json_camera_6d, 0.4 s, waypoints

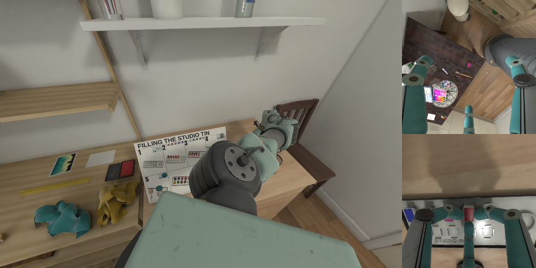R 361 70 919, -7 68 73, 93 31 -21, 19, tips 0 -19 133, 16 9 134, -13 7 133. L -467 402 -121, 0 74 67, 27 -65 71, 142, tips 0 82 147, 71 -41 147, -71 -41 147. Base. Head -74 42. Camera 683, 0 -74 -67
{"right": {"position": [0.361, 0.070, 0.919], "rotation": [0.369, -0.663, 0.652, 0.927, 0.312, -0.207], "gripper": 0.019, "thumb": [0.000, -0.019, 0.133], "index": [0.016, 0.009, 0.134], "middle": [-0.013, 0.007, 0.133]}, "left": {"position": [-0.467, 0.402, -0.121], "rotation": [-0.963, -0.179, 0.200, 0.268, -0.646, 0.715], "gripper": 0.142, "thumb": [0.000, 0.082, 0.147], "index": [0.071, -0.041, 0.147], "middle": [-0.071, -0.041, 0.147]}, "base": [0.000, 0.000, 0.000], "head": [-1.300, 0.734]}

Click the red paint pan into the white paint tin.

{"right": {"position": [0.362, 0.075, 0.923], "rotation": [0.370, -0.662, 0.652, 0.927, 0.313, -0.207], "gripper": 0.002, "thumb": [0.000, -0.013, 0.129], "index": [0.008, 0.005, 0.128], "middle": [-0.007, 0.003, 0.129]}, "left": {"position": [-0.467, 0.402, -0.121], "rotation": [-0.963, -0.179, 0.199, 0.268, -0.645, 0.716], "gripper": 0.142, "thumb": [0.000, 0.082, 0.147], "index": [0.071, -0.041, 0.147], "middle": [-0.071, -0.041, 0.147]}, "base": [0.000, 0.000, 0.000], "head": [-1.299, 0.734]}
